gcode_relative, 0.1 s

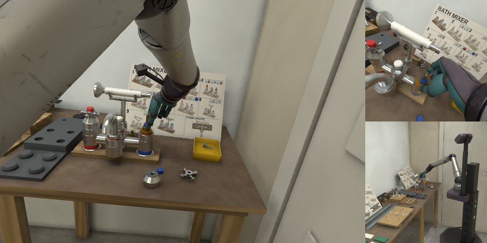R 646 -12 129, -10 30 -95, 91 42 4, 16, tips 15 25 124, 15 69 125, 6 43 74, -10 40 66, -22 39 60. Base. Camera 35 -284 407, 90 23 -36, 29 -95 12

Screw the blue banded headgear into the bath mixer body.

G91 G1 X0.0 Y0.0 Z0.0 A0.0 B0.0 C0.0 S11.9
M100 (thumb) -0.1 4.3 -0.1
M100 (index) 0.0 -3.7 0.0
